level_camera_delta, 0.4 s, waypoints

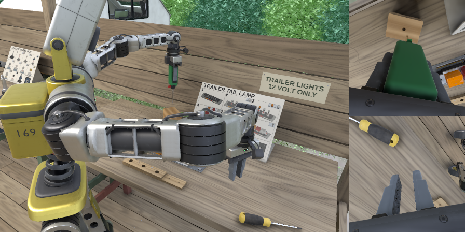R 209 509 625, 1 100 -1, -87 0 -50, 19. L 5 415 1312, 1 100 -1, 40 -1 -91, 42. Base. Camera 1514, 1 44 90, 100 -3 0

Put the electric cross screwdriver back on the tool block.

R500500499 L497518510501500501460 B500500500
